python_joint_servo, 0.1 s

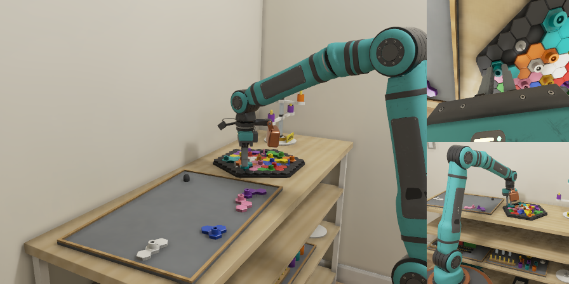R joints 35 9 106 0 65 134, 595 -378 45, 0 0 -100, 19 -98 0, 18. Camera 433 1058 511, 18 -95 -26, -98 -19 0
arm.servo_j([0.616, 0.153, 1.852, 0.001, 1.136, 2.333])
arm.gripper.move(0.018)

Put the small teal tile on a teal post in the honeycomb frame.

arm.servo_j([0.617, 0.159, 1.864, 0.001, 1.116, 2.332])
arm.gripper.move(0.000)
